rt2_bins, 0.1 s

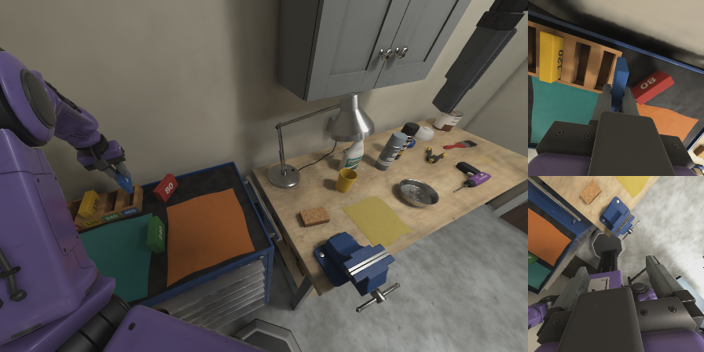R 383 -182 1444, 0 0 -100, 0 -100 0, 94. L 412 594 1105, 11 9 -99, 71 -71 1, 18. Base. Head 15 45. Camera 129 21 1524, 68 18 -71, 26 -97 0

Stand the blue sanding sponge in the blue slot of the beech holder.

0 128 128 128 128 128 128 0 124 132 120 129 128 121 255 128 128 128 128 128
